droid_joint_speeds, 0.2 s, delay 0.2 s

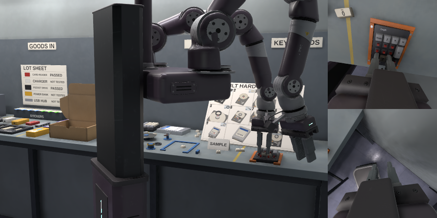R joints 20 31 50 111 -1 -30 -18, 339 -288 948, 30 -10 -95, -3 -100 9, 28. L joints -29 68 12 82 0 18 69, 429 -18 890, -1 1 -100, 65 -76 -1, 21. Torso joints 884. Base. Camera -491 -983 1245, 45 88 -15, 89 -46 0

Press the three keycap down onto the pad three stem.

[0.00, 0.00, 0.00, 0.00, 0.00, 0.00, 0.00, 0.70, 0.00, -0.06, 0.00, 0.04, 0.00, 0.02, 0.00, 0.77, 0.000, 0.000, 0.000, 0.00]
